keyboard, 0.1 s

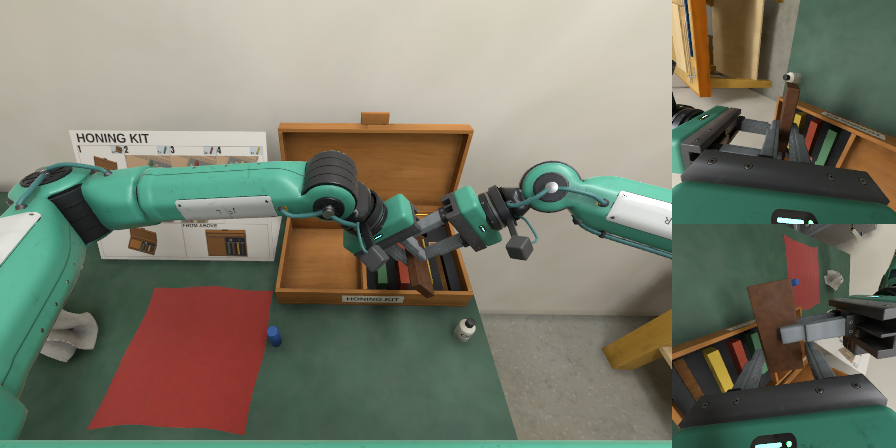R 146 439 340, -76 65 0, -65 -76 0, 59. L 130 435 310, 66 75 -1, -75 66 1, 14. Base. Head 0 48. Camera 1435, 0 75 66, 100 0 0

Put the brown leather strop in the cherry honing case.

R> z13 L> x8
